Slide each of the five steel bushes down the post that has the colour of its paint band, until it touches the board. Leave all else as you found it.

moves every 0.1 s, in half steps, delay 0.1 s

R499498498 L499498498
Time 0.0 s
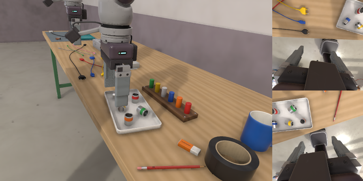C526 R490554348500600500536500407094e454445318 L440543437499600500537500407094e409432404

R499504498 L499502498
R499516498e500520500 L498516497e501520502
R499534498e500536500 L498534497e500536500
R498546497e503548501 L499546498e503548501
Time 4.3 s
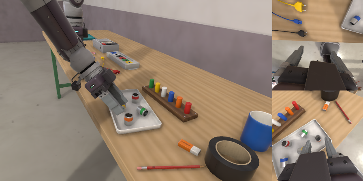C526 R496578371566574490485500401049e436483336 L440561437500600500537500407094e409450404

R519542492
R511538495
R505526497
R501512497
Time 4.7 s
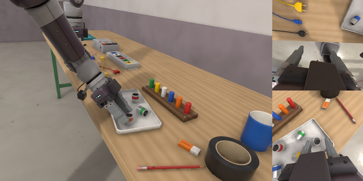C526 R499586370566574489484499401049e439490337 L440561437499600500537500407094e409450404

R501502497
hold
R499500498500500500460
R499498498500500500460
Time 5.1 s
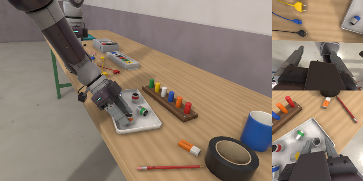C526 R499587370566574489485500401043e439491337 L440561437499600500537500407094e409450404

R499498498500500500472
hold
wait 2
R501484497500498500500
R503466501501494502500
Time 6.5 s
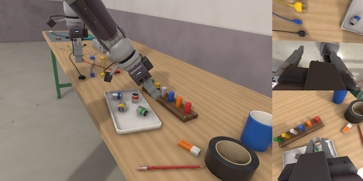C526 R526567385562577516525500403027e453482333 L440561437500600500537500407094e409450404

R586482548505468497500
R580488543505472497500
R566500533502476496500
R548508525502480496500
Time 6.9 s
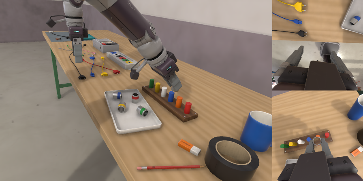C526 R543566394558576529545500411027e463493333 L440561437500600500537500407094e409449404

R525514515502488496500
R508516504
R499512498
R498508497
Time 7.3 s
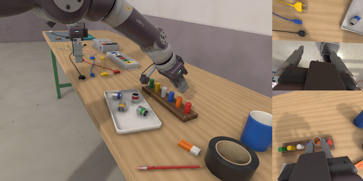C526 R546569396557575533550500413027e465501333 L440561437500600500537500407094e409449404

hold
hold
hold
R497512495
R497526495
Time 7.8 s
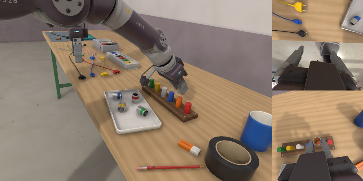C526 R547570396557575533550500413027e465501333 L440561437499600500537500407094e409449404

R498526497502500499500
R498520497
R498524497
R498530497
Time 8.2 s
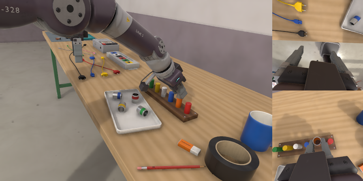C526 R546576396558575533550501413027e465507333 L440561437499600500537500407094e409449404

R498532497
R498532497
R498526497
R499516498
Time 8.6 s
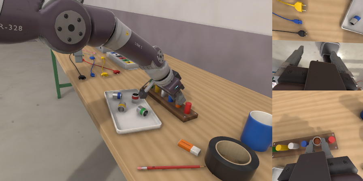C526 R546582396557575533550500413027e465513333 L440561437499600500537500407094e409449404

hold
R498500497
hold
hold
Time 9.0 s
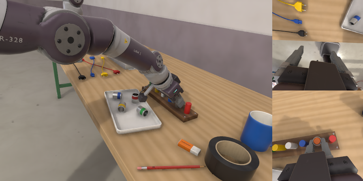C526 R546584396558574534550501413027e465517333 L439561437499600500537500407094e409450404

R498500497500500500510
R498500497500500500507
R498496497
R498480497
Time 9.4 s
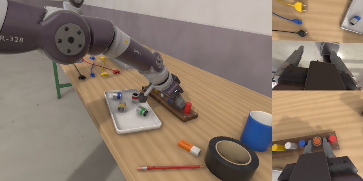C526 R546585396558574533550500413034e465517333 L440561437499600500537500407094e409450404

R495460496
R480440499500498500500
R460432501498496501514
R427446506498494501500
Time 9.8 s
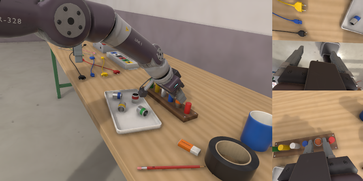C526 R544576397558574534551500414034e464501334 L440561437499600500537500407094e409449404

R397468509499492503500
R383484512499492503500
R381494513498492501500
R387502512498492501500
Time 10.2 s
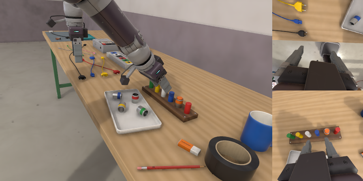C526 R524569400556574537555500417048e452487334 L439561437499600499537500407094e409450404

R396510510498494501500
R417516510498494501500
R439522510
R466524506501496502500
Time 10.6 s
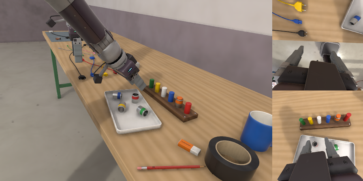C526 R506571403554574539559500419048e444487334 L439561437499600499537500407094e409450404

R488522503e500514507 Le499502503
R500514500
R502506499500500500500
hold
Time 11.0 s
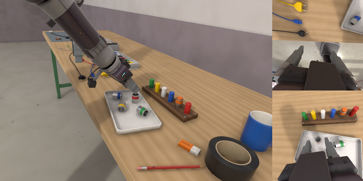C526 R502576404553575540560500420048e442489335 L440561437499600500537500407094e409450404

R498498497
hold
hold
R503512501
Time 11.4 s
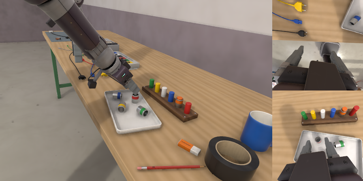C526 R502576404553575540560500420048e442490335 L440561437499600500537500407094e409450404

R507526503
R511538505
R511540505
R508532504
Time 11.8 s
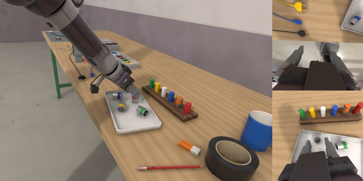C526 R504583406553575540560500420048e443495336 L440561437499600500537500407094e409450404

R504520502
R502510499
hold
hold
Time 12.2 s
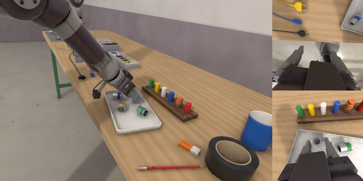C526 R505587406553575540560500420048e445501337 L440561437499600500537500407094e409450404

R498498497499500498460
R498498497499500498460
R498498497500500500460
R499498498501500502490
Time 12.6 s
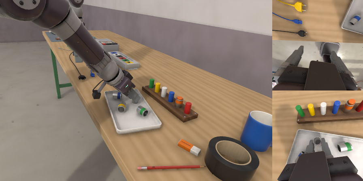C526 R505587406554575540560500420027e444501337 L440561437499600500537500407094e409450404

R499498498500500500490
R498498497502500499490
hold
R498498497500500500500
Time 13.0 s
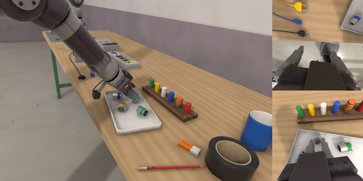C526 R505587406554574540560500420027e444501337 L440561437499600500537500407094e409450404

hold
hold
hold
R501482497
R504466495500502500500
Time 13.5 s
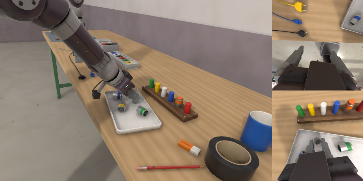C526 R505587406554574540560500420027e444501337 L440561437499600500537500407094e409450404

R519448489500504500500
R538440481500504500500
R560440471501504502500
R577448464500506500500
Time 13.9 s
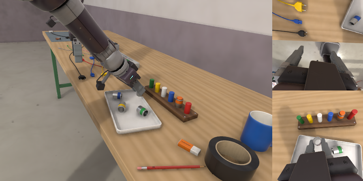C526 R513575403555574539558500418027e448490336 L439561437500600500537500407094e409450404

R587458460498508501500
R591464460500508500500
R593472459500506500500
R593476459500506500500
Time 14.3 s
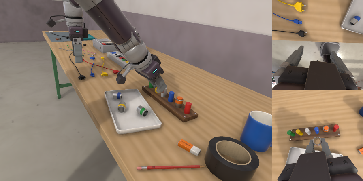C526 R532568395555576535553500416027e459485333 L440561437500600500537500407094e409450404

R588482459501506497500
R580490465501506497500
R565500471
R548508477502502499500
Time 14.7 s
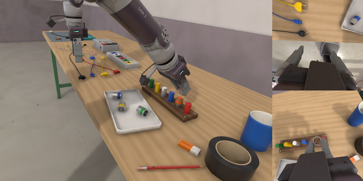C526 R547566388556576533550500414027e466489329 L440561437500600500537500407094e409449404

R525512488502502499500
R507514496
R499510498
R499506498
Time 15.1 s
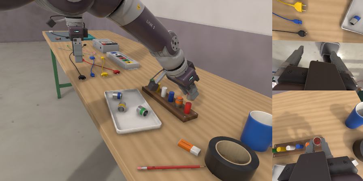C526 R552570386557576533550500413027e469497328 L440561437499600500537500407094e409450404

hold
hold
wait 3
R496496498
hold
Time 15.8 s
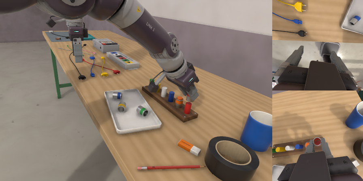C526 R552570386557576533550500413027e469498328 L440561437499600500537500407094e409450404

hold
hold
R497504499499500498500
R497510499
R497514499
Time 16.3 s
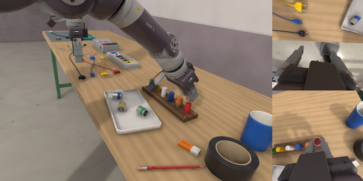C526 R552571386557575532550499413027e469499328 L440561437499600500537500407094e409450404

R496518498
R498524497
R498528497
R498534497
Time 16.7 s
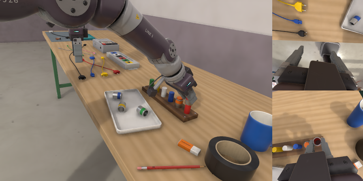C526 R552576386557575532550499413027e469503329 L440561437499600500537500407094e409450404

R498534497
R498526497
R498514497
R498506497
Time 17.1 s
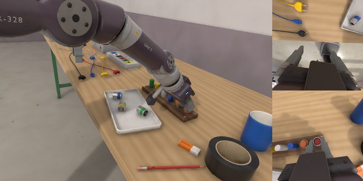C526 R552582386557575532550499413027e469509329 L440561437499600500537500407094e409450404

hold
hold
hold
R498496497500500500510
R498496497500500500507
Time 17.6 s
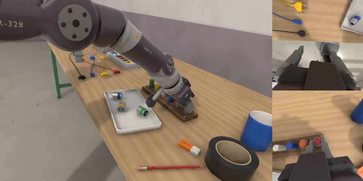C526 R552583386557575532550499413027e469510328 L440561437499600500537500407094e409450404

hold
hold
R496490498 L504498492499504498460
R496474498 L516500484498510497460
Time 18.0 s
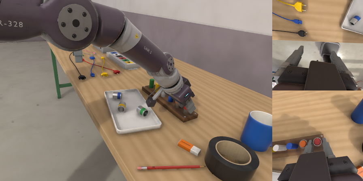C526 R552583386557575532550499413034e469509328 L440561437500600499536500407091e409450404

R498448494 L534502472493518493472
R500426486 L552504460489526488500
R501418466500500500540 L568506447487534485500
R503422437500500500540 L579508439487540480500
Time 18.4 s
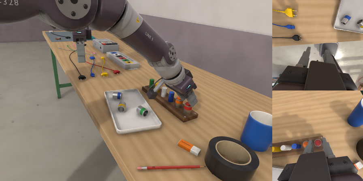C526 R552574385558575532550499413034e470500328 L447562432504600495525494403048e412451403

R505432412500500500540 L586510434486544476500
R507444401500502500520 L589510432485546474500
R506456399 L590510434486546473500
R506466402 L589512435490544471500
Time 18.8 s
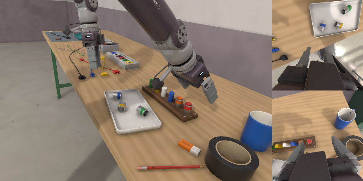C526 R553559370558574533550499413094e470479319 L465564419515597481492482402048e419456401

R507474411 L588512433490542468500
R507480425 L588512433490542468500
R504486442 L587514436492540467500
R501494458 L587516436494538463500
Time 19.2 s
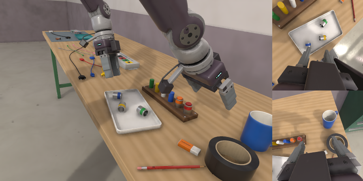C526 R555553352558575532549499413094e470470309 L484567406526591468458481411048e428464399

R499498474498500501500 L582516439495536465500
L574516445496532466500
L561516454497528471500
L547518463498522475500
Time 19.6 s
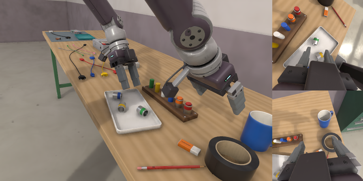C526 R555553347558575532550499413094e470469306 L501571393537582456433491427048e435475396

L531518474499514481500
L514518485
L504514492
L501508497501500497500
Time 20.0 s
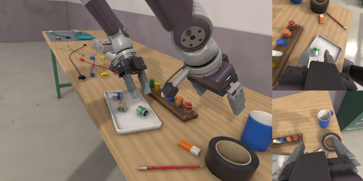C526 R555553346558575532550499413094e470469306 L509576388541577451424500435048e439483395

L499504498
hold
hold
hold
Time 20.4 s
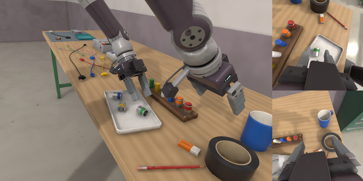C526 R555553346557575532550499413094e470469306 L509577387542577451424500435048e439484395

hold
hold
L496496498
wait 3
L493506504
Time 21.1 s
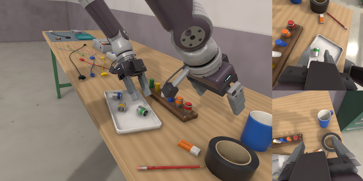C526 R555553346557575532550499413094e470469306 L509577387542577451424500435048e439483395

L490514510
L493530507498500501500
L498542501
L502544496
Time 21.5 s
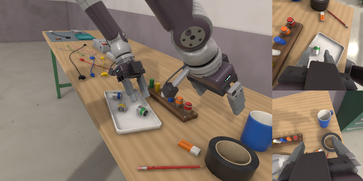C526 R555553346558575532550499413094e470469306 L508582389541577451424499435048e440489396

L504536492
L503526493
L501516494
hold
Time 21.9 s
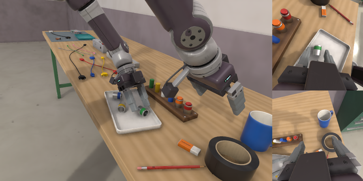C526 R555553346557575532550499413094e470469306 L509589387541577451424499435048e441494396

L499500498
hold
L497498499500500500460
L497498499500500500460
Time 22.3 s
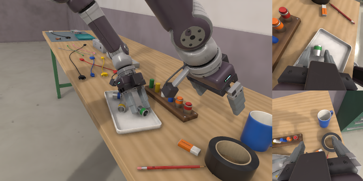C526 R555553346557575532550499413094e470469306 L509590387541577451424499435039e442494396

L497498499500500500461
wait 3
L499482498497492502500
L498468501493482507500
L501458509482460520500
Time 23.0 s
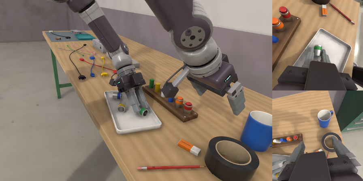C526 R555553347557575532550499413094e470469306 L509589387542576451425498433027e441493396

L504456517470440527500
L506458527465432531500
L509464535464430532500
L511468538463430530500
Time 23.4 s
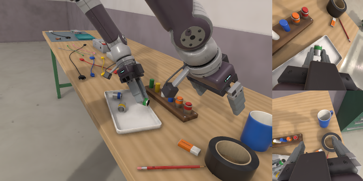C526 R555553346557575532550499413094e470469306 L511580392548576455465469411027e439485397

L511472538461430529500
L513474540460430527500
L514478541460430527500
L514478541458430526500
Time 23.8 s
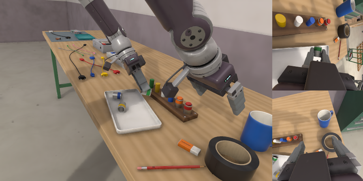C526 R555553347557575532550499413094e470469306 L514574401554574460520442421027e438482400

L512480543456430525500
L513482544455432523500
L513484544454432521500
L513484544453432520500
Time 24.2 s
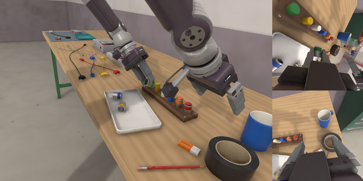C526 R555553347557575532550499413094e470469306 L517571410559573465563431464027e437482404

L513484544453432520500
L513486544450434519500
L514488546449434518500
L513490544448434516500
